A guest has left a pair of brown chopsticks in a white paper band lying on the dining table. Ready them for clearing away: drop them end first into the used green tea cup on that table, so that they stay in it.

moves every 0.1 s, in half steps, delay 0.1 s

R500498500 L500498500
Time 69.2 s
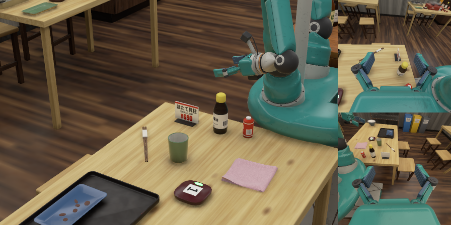C528 R549666809448531420415489551096e638621824 L540683666428532562564493577096e577615682

L498498501499500498500
L494498502498500497460
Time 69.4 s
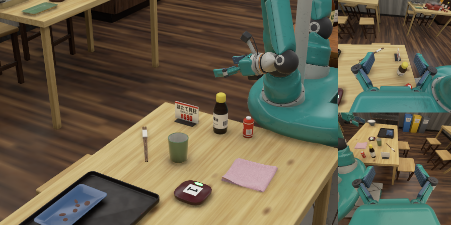C528 R549666809448531420415489551096e638621824 L540684666428532562563493577096e577615682

L479500506487498493460
L460504510473496485460
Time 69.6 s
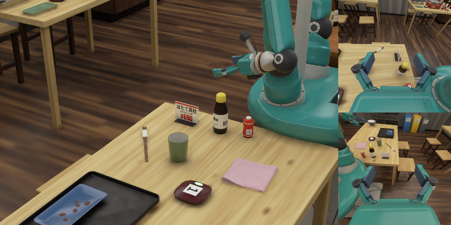C528 R549666809448531420415489551096e638621824 L538684666429535561563493577094e577615683

L442508520468492482460
L429508522468488482467
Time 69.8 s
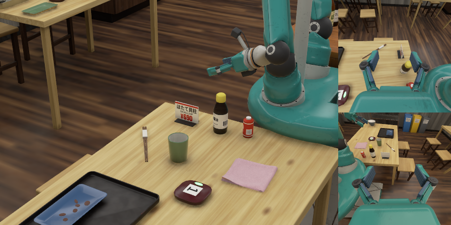C528 R549666809448531420415489551096e638621824 L533685668431546555562498579071e578613689

L420508521475480484500
L417510523484474489500
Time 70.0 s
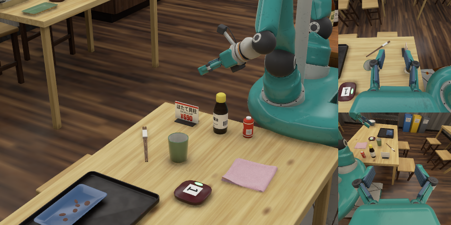C528 R549666809448531420415489551096e638621824 L524686671432557546558503582045e584611697

L418512525493470490500
L421514523498466491500
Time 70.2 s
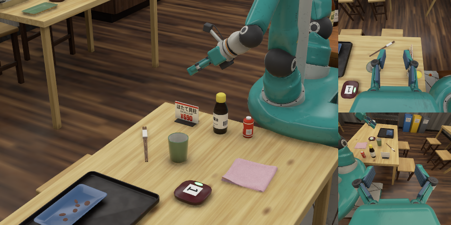C528 R549666809448531420415489551096e638621824 L515688673430561537549505587045e591611699

L423518521502462493500
L427522520504460492500
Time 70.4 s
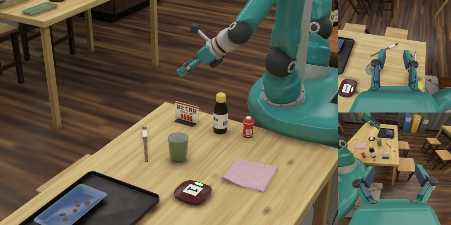C528 R549666809448531420415489551096e638621824 L506689676428564527538503592045e597611695

L432524520504458492500
L435526517504454492500
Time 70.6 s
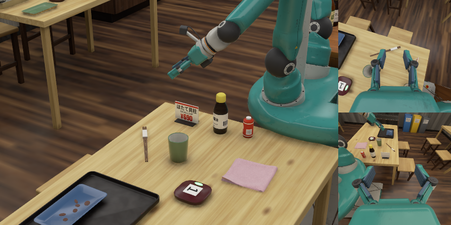C528 R549666809448531420415489551096e638621824 L498692678427566517523501597045e597612688

L441528515502452493500
L445528514501452494500
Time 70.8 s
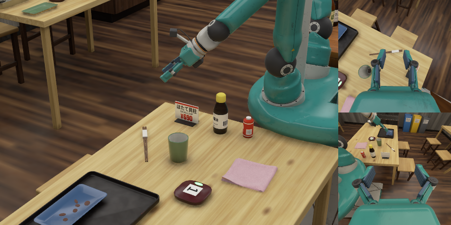C528 R549666809448531420415489551096e638621824 L491696680427568505506499600045e593613682

L453530514499450496500
L459532512498450497500
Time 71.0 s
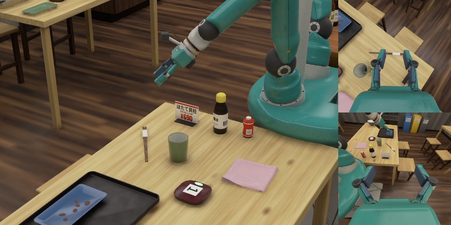C528 R549666809448531420415489551096e638621824 L485699682429570492488499599045e585615678

L463532508496450498500
L469532506494448499500
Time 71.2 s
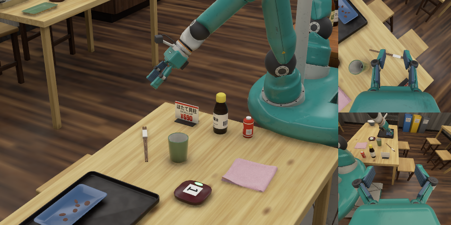C528 R549666809448531420415489551096e638621824 L481703683433570478469500595045e576616677

L476532505494446499500
L481530505494446499500
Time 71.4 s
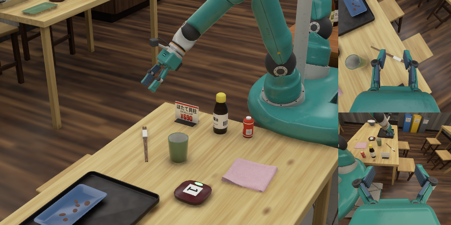C528 R549666809448531420415489551096e638621824 L477707683439570463450502587045e565619680

L484530502493446500500
L486530501492446503500
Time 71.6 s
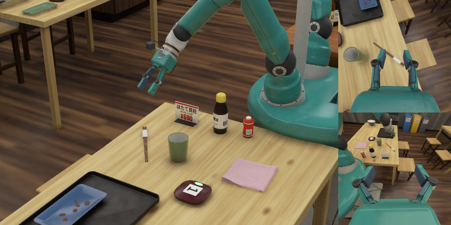C528 R549666809448531420415489551096e638621824 L475711684448569450433504574045e555622684

L488528501492448503500
L491528502492448503500
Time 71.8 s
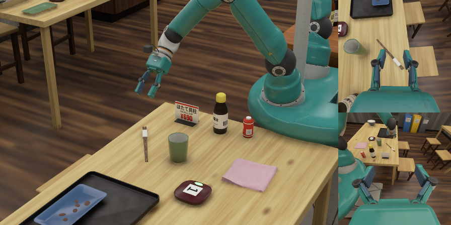C528 R549666809448531420415489551096e638621824 L474714684459567438419504559045e545626689

L493528500491448505500
L496526501491448505500
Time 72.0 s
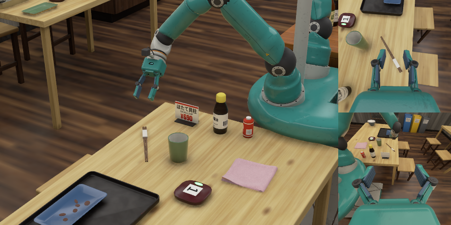C528 R549666809448531420415489551096e638621824 L473718684472565429409505541045e537632694

L497524502492450506500
L498522501493454508500
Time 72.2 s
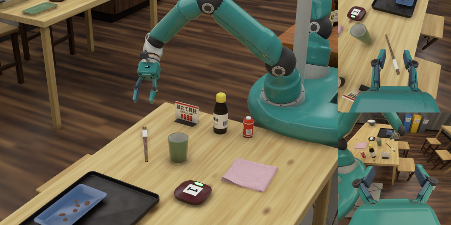C528 R549666809448531420415489551096e638621824 L472721685486562423402504522045e530638699

L499518498495464506500
L499512498498474504500
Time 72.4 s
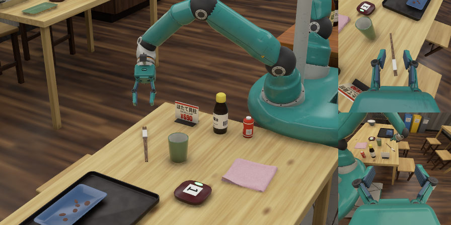C528 R549666809448531420415489551096e638621824 L472723685497560420400502505045e525644702

L500506500498482504500
L500502500
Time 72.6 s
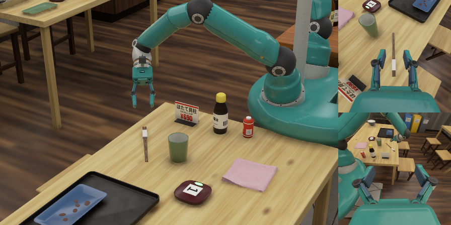C528 R549666809448531420415489551096e638621824 L472725685504560420400500496045e522648703

L500500500500498500500
hold
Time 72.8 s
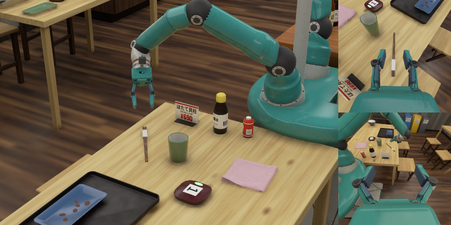C528 R549666809448531420415489551096e638621824 L472725685505559419400500494045e521650704

hold
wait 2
L502494499
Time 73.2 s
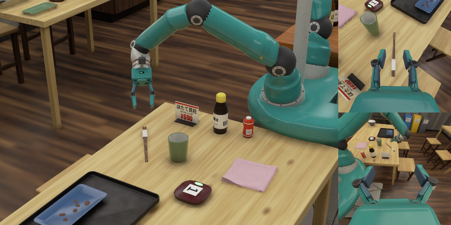C528 R549666809448531420415489551096e638621824 L472725685505559420400500494045e521650704

hold
hold
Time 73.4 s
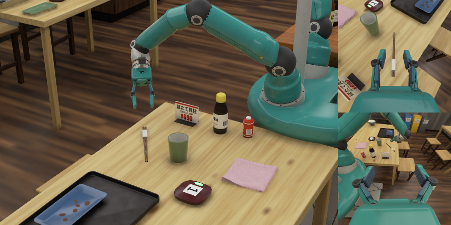C528 R549666809448531420415489551096e638621824 L472725685505559420400500494045e521650704

hold
L502508499
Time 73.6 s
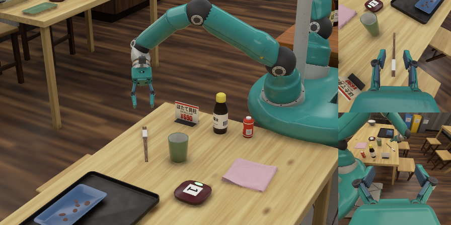C528 R549666809448531420415489551096e638621824 L472725685505559420400500494045e521649703

L502520499
L501542502
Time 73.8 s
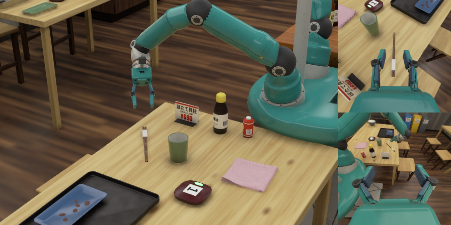C528 R549666809448531420415489551096e638621824 L472725685505559420400500494045e521650704

L501560502
L501570502
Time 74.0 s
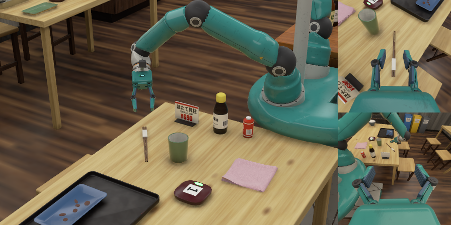C528 R549666809448531420415489551096e638621824 L472730685505559420400500494045e520652704

L501568502
L501558502
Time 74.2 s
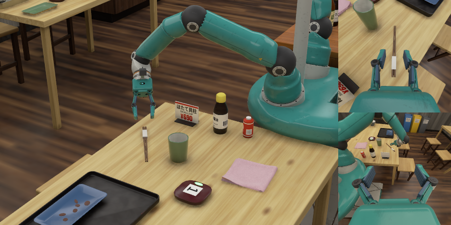C528 R549666809448531420415489551096e638621824 L472738685505559420400500494045e517657705

L502548499
L502538499
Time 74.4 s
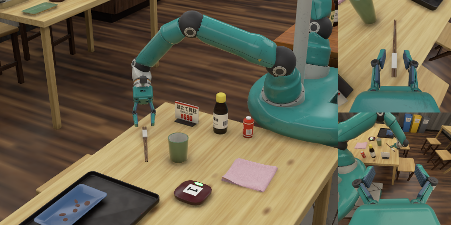C528 R549666809448531420415489551096e638621824 L472745685505559420400500494045e515662706

L500528500
L500514500
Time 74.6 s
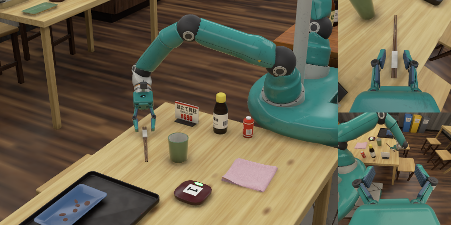C528 R549666809448531420415489551096e638621824 L472750685505559420400500494045e514665706

L502506499
hold
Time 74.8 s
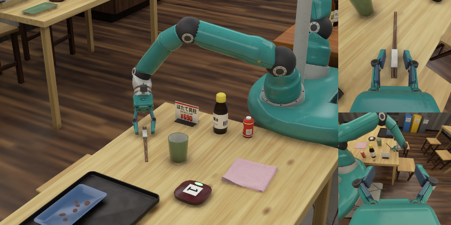C528 R549666809448531420415489551096e638621824 L472752685505559420400500494045e513666706

hold
L500498500500500500469
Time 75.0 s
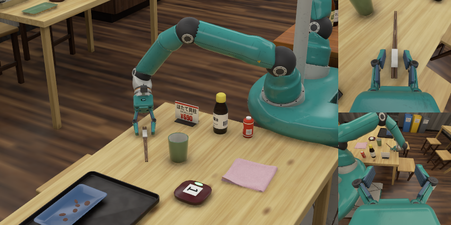C528 R549666809448531420415489551096e638621824 L472752685505559420400500494045e513667706

hold
hold
